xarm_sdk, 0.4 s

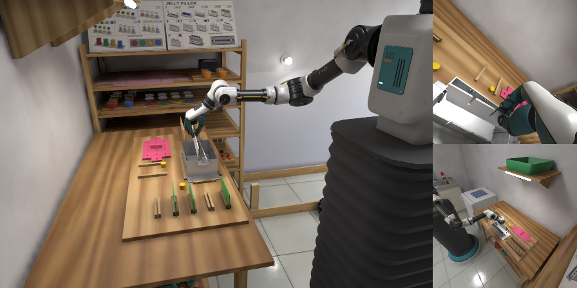R 472 -585 162, 4 -14 -99, 99 -11 6, 0, tips 14 39 124, 23 51 126, 6 52 125, -10 43 56, -21 40 53. Base. Camera 674 605 630, -22 -89 -39, -97 25 -2
arm.set_servo_cartesian([472.1, -584.8, 162.4, 176.6, 7.8, 83.2])
arm.set_gripper_position(0)
arm.move_thumb(14.2, 38.9, 124.0)
arm.move_index(23.0, 51.1, 125.6)
arm.move_middle(5.7, 52.4, 125.2)
arm.move_ring(-10.2, 42.8, 56.5)
arm.move_little(-21.1, 39.7, 52.6)
base.move(0.0, 0.0, 0.0)

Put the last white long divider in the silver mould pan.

arm.set_servo_cartesian([477.6, -582.2, 154.7, 175.9, 7.8, 83.6])
arm.move_thumb(16.8, 55.6, 117.5)
arm.move_index(20.7, 41.0, 121.4)
arm.move_middle(5.3, 44.5, 121.2)
arm.move_ring(-10.6, 42.3, 55.6)
arm.move_little(-20.4, 39.6, 53.0)
base.move(0.1, -0.1, 0.0)
